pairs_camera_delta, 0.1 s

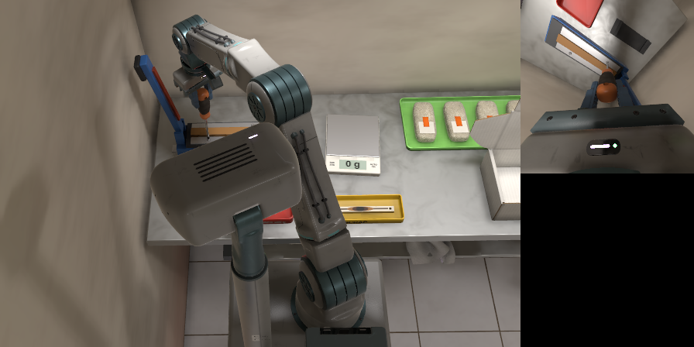R -144 -186 1566, 2 52 85, -77 55 -32, 31. Base. Camera 2315, -3 -54 -84

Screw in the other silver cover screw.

position x=+1 y=+5 z=+6 rotation rx=-0.4 ry=+16.6 rz=+26.8 grip=-9 | base forward=+0 left=+0 turn_left=+0.0
